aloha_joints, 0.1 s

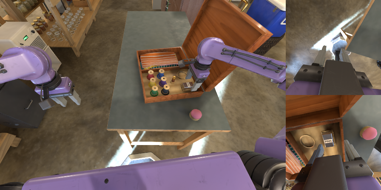R joints 112 67 66 110 -53 -100 160, 476 -309 93, 0 0 -100, -100 -3 0, 70. L joints 155 61 33 128 -38 -93 79, 390 255 162, 0 0 -100, 2 -100 0, 46. Torso joints 682. Base. Camera 120 -8 584, 53 -7 -84, -12 -99 0
[2.714, 1.060, 0.578, 2.239, -0.659, -1.626, 1.381, 0.49, 1.947, 1.168, 1.150, 1.912, -0.921, -1.754, 2.785, 0.75, 0.682, 0.000, 0.000, 0.000]

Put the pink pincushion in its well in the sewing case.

[2.713, 1.060, 0.578, 2.239, -0.660, -1.625, 1.381, 0.49, 1.985, 1.288, 1.134, 2.077, -0.934, -1.794, 2.753, 0.75, 0.682, 0.000, 0.000, 0.000]
